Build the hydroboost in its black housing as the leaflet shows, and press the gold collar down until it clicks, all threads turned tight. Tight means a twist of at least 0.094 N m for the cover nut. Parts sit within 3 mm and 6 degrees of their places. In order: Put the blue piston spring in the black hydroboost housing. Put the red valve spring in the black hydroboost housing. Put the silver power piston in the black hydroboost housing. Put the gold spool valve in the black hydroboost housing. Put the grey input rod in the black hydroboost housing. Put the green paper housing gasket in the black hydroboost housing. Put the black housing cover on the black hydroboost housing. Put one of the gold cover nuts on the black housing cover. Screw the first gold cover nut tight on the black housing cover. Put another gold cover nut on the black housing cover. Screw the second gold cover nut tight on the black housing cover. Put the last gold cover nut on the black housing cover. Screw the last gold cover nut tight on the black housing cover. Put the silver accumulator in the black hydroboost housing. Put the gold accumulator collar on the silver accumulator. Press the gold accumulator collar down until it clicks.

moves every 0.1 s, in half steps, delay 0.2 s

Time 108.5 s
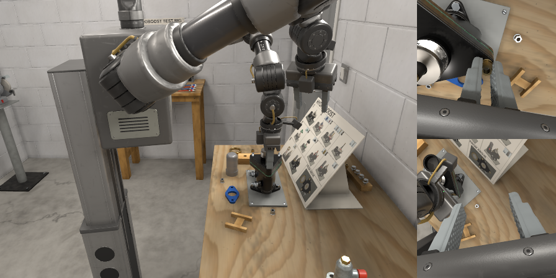C523 R565564444523591535583500445056e533488361 L544622469501600500481500402012e537514517

L497500499500616500500e500502500
L497500499502616499500e499500494
L497500499502616499500e500500500
L497500499500614500500e502506504
L497500499500608500500e501504502
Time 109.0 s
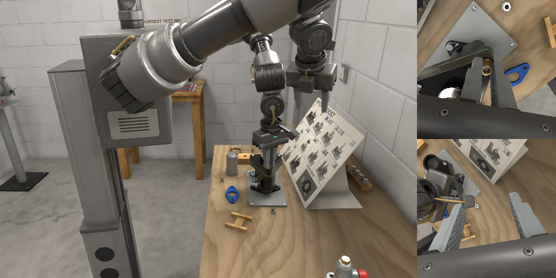C523 R565564444523591535583500445056e533488361 L544622469501600500406501467012e537514517

L497500499500570500500
hold
hold
L497500499500500500500
L497500499500500500510
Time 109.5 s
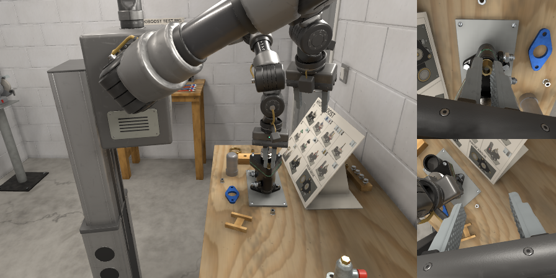C523 R565564444523591535583500445056e533488361 L544623469500600500404501528012e537514517

L497500499500500500509
hold
hold
L500498500500492500500
L502500499500452500500
L503500501500410500500
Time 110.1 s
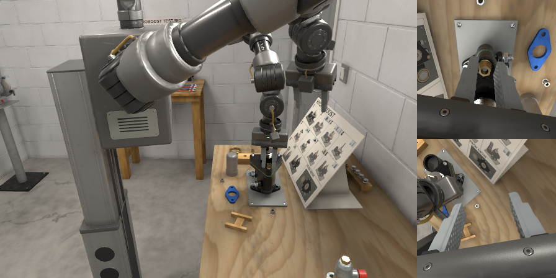C523 R565564444523591535583500445056e533488361 L544623469500600500404500528021e537514517

L501500502500390500500
L498500501500386500500
L497500499500384500500
L500500500500384500500
L500500500500384500500
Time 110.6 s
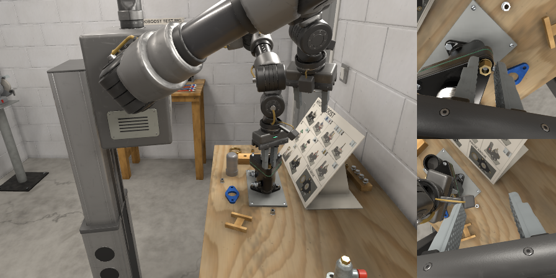C523 R565564444523591535583500445056e533488361 L544623469500600500415500448021e538520520

L500500500500384500500e503524510
L500500500500384500500
L501500502500384500500e501516506
L500500500500384500500e501500502
L498500501500384500500e500498500
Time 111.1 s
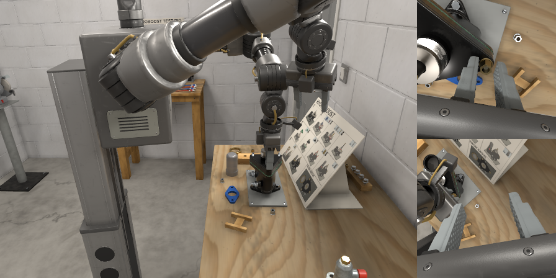C523 R565564444523591535583500445056e533488361 L544622469500600500503500400021e539527523

L497500499500384500500e500498500
L498500501500384500500e501502502
L500500500500384500500e500496500
L500500500500384500500e501502502
L498502501500384500500e501504502
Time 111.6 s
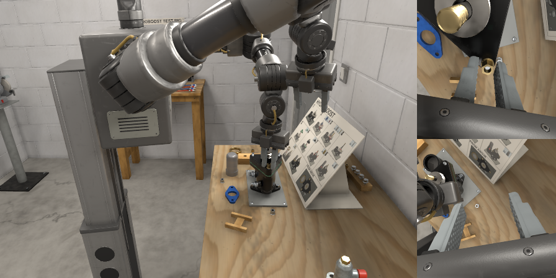C523 R565564444523591535583500445056e533488361 L544622469500600500588500453021e539528524

L502496499500384500500e501498502
L500502500500384500500e501504502
L500500500500392500500e500494500
L500498500500432500500
L498498501500472500500
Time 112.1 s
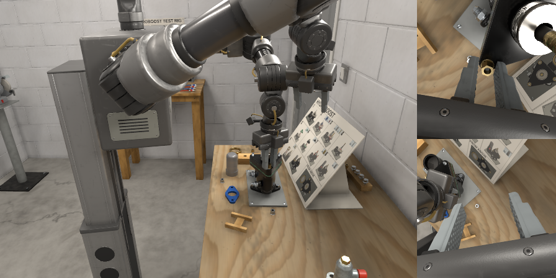C523 R565564444523591535583500445056e533488361 L544623469500600500585500552021e539529524

hold
L500500500500500500479
hold
hold
hold
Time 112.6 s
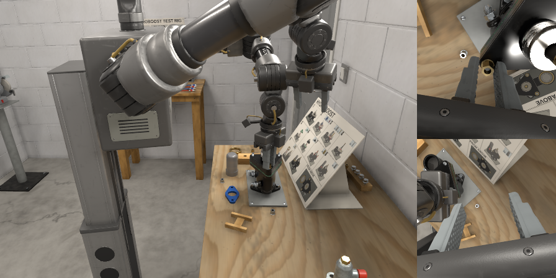C523 R565564444523591535583500445056e533488361 L544622469501600500572499569013e539528523

L497500499500508500500
L497500499500548500500
L497500499500590500500e499474494
L497500499500610500500
L497500499500616500500
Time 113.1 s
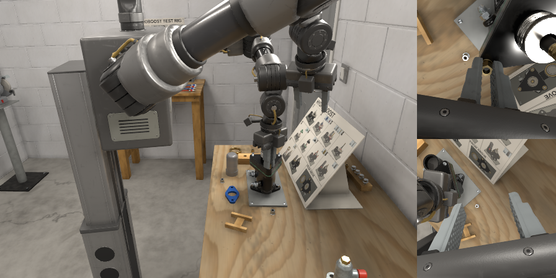C523 R565564444523591535583500445056e533488361 L544622469501600500586499551012e539527523

L497500499500616500500e496474482
L497500499500616500500
L497500499500618500500
L497500499502616499500e494472479
L497500499502614499500
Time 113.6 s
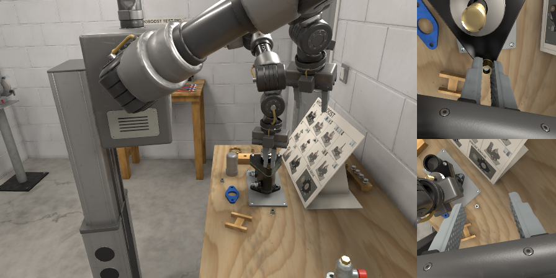C523 R565564444523591535583500445056e533488361 L544623469500600499588499452012e538520520

L497500499502614499500e496488488
L497500499500616500500
L497500499500616500500e500500500
L497500499500616500500
L497500499500614500500e501502502
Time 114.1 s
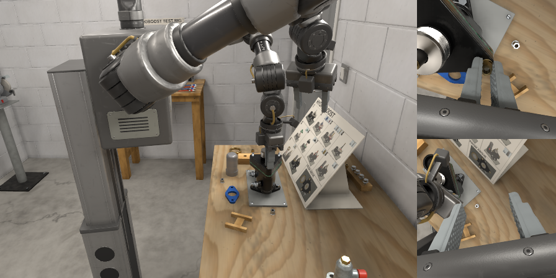C523 R565564444523591535583500445056e533488361 L544623469501600500502500400012e537515517

L497500499500614500500e501504502
L497500499502616499500e502506504
L497500499502616499500
L497500499500616500500e501504502
L497500499500614500500
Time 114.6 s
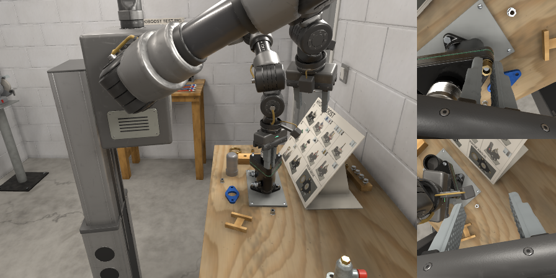C523 R565564444523591535583500445056e533488361 L544623469501600500414500449012e537515517

L497500499502608499500e501506502
L497500499502570499500
hold
hold
hold
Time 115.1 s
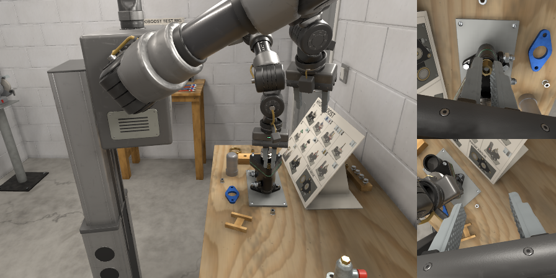C523 R565564444523591535583500445056e533488361 L544623469501600500404501528012e537515517

L497500499501500502510
L497500499500500500509
hold
L497500499500498500500
hold
hold
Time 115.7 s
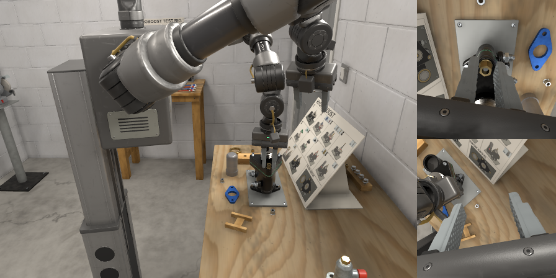C523 R565564444523591535583500445056e533488361 L544623469501600500404501529022e537515517

L501500502500474500500
L501500502500430500500
L500500500498396501500
L500500500500386500500
L500500500500384500500
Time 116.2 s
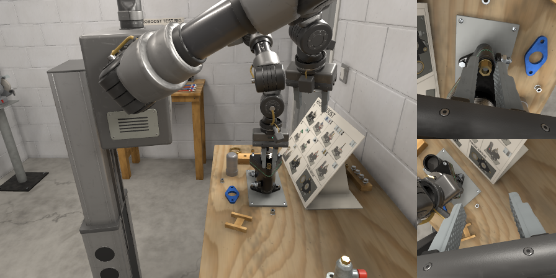C523 R565564444523591535583500445056e533488361 L544623469500600500400500506021e537517518

L500500500500384500500
L500500500500384500500
L500500500500384500500e503522510
L500500500500384500500
L498500501500384500500
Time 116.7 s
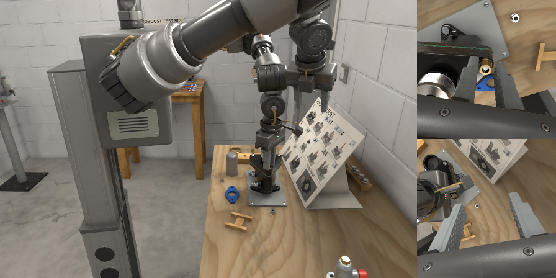C523 R565564444523591535583500445056e533488361 L544623469500600500444500417021e539525522

L498500501500384500500e502504504
Re500500500 L498500501500384500500
L500500500500384500500e499494498
L500502500500386500500e500502500
L502496499500386500500e500486496
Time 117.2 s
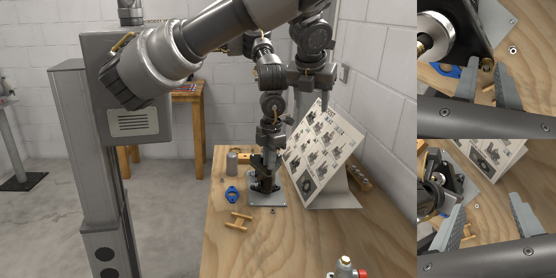C523 R565564444523591535583500445056e534487361 L544622469500600500544500410021e539528524

L498500501500384500500
L498502501500384500500e500502500
L498502501500384500500e500500500
L502498499500386500500e501502502
L500498500500384500500e501498502
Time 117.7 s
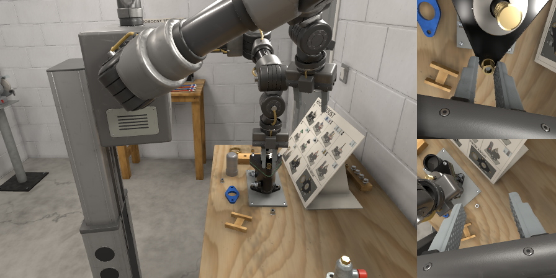C523 R565564444523591535583500445056e534487361 L544623469500600500600500493021e539529524

L498500501500410500500e501498502
L497500499500456500500
L500500500
hold
L500500500500500500479
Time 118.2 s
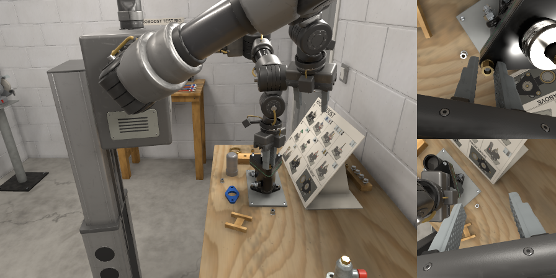C523 R565564444523591535583500445056e533488361 L544623469500600500573500569021e539528524

hold
hold
hold
hold
hold
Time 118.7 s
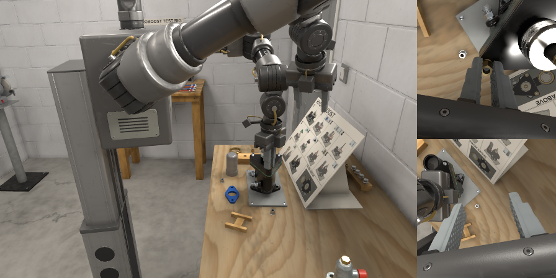C523 R565564444523591535583500445056e533488361 L544623469501600500572499569012e539528524

L497500499498526501500
L497500499500570500500e499482494
L497500499500602500500
L497500499500614500500e497470490
L497500499500616500500
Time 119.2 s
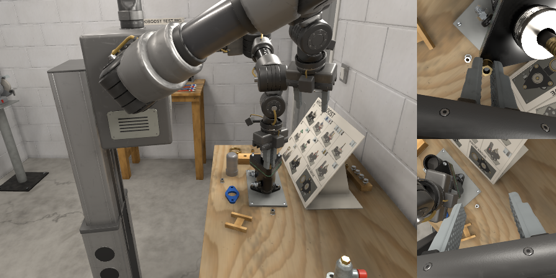C523 R565564444523591535583500445056e533488361 L544623469500600500591500543012e539527523

L497500499500616500500
L497500499502616499500e496470482
L497500499502616499500
L497500499502616499500
L497500499500616500500
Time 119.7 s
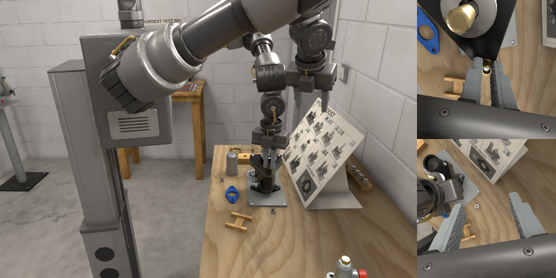C523 R565564444523591535583500445056e533488361 L544623469500600500582499443012e538520520

L497500499500616500500e496486488
L497500499500618500500
L497500499500618500500e499500494
L497500499502616499500e501504502
L497500499500616500500e501506502
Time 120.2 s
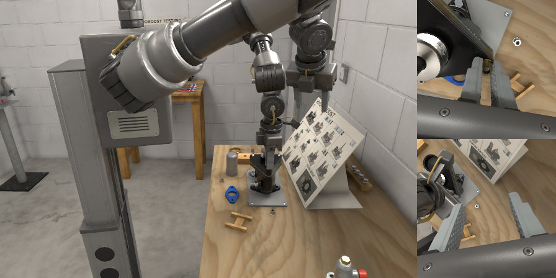C523 R565564444523591535583500445056e533488361 L544623469500600500492500400012e537514517

L497500499500616500500e500502500
L497500499500618500500e501502502
L497500499500616500500e500498500
L497500499500616500500e500498500
L497500499500616500500e500500500
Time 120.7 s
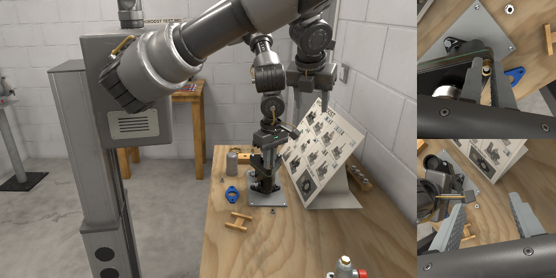C523 R565564444523591535583500445056e533488361 L544623469500600500410500457012e537515517

L497500499502590499500e502508504
L497500499500548500500
hold
L497500499500502500500
hold
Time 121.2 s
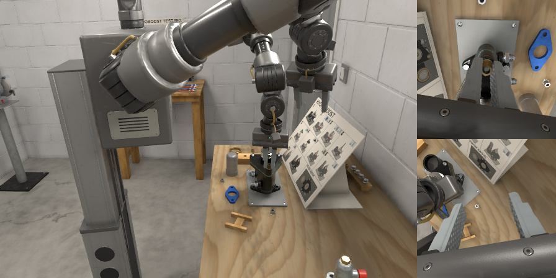C523 R565564444523591535583500445056e533488361 L544623469500600500404500528012e537516518

L497500499500500500510
L497500499500500500509
hold
hold
L500500500500474500500
L501500502500430500500
